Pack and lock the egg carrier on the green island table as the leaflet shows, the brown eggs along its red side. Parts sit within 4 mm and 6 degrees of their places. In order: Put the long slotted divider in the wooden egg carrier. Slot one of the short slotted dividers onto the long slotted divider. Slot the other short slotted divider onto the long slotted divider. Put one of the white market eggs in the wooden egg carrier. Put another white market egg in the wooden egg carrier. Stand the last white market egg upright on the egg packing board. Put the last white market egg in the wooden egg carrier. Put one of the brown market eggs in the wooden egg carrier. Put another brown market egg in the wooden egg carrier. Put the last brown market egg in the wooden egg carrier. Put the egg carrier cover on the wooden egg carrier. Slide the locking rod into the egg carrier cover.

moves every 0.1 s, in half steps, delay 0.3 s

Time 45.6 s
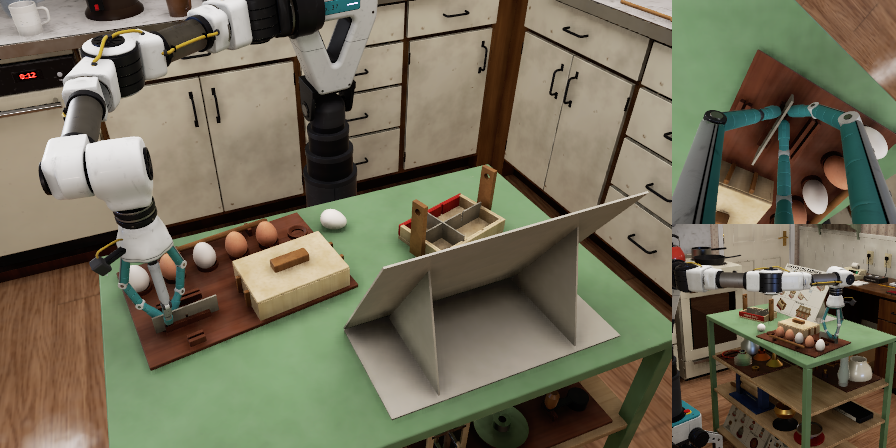C537 R420675421500600500454500589008t500490700i509506700m490505700e394598508

Rt500504499i498498499m502499499
Rt500515494i487491493m514491493
Rt500525489i474483485m528483486
Rt500531485i465478478m535478479
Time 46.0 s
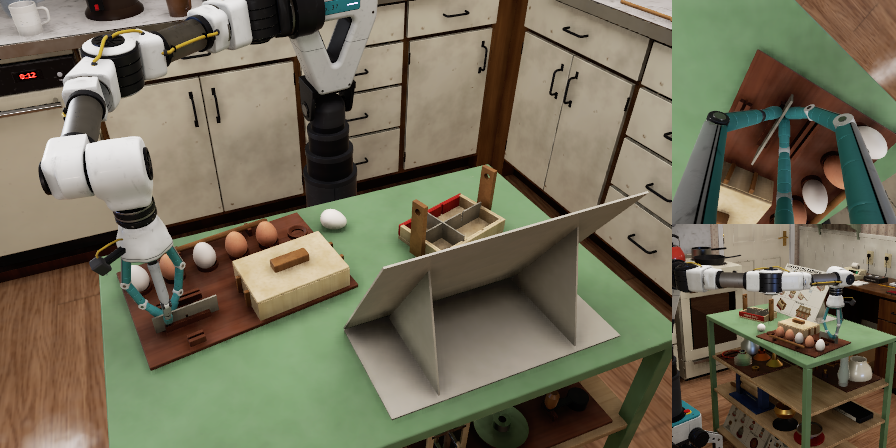C537 R420675421500600500454500589004t500491700i505504700m493505699e394598508

R501494504
R501484504
R501470504
R504442505
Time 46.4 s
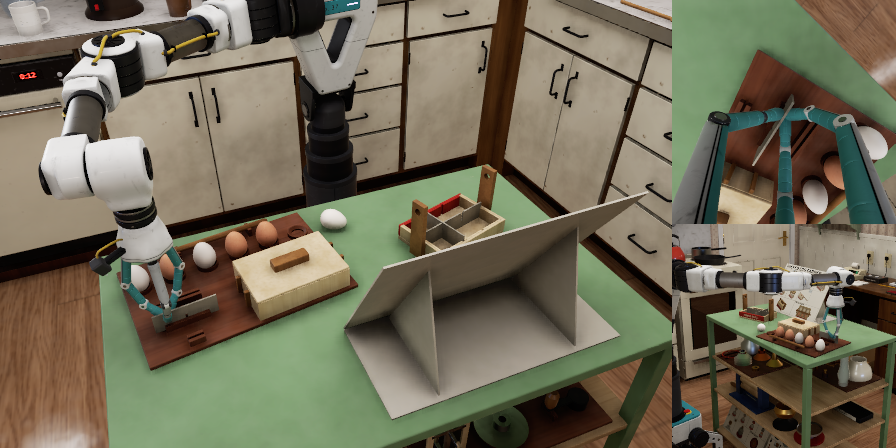C537 R420675421500600500454500589000t500495699i504504699m496504698e394598508

R511418507500498500500e509472495
R527398512500492500500e511460496
R547392521500484500500e511464496
R574406533500474500500e513472494
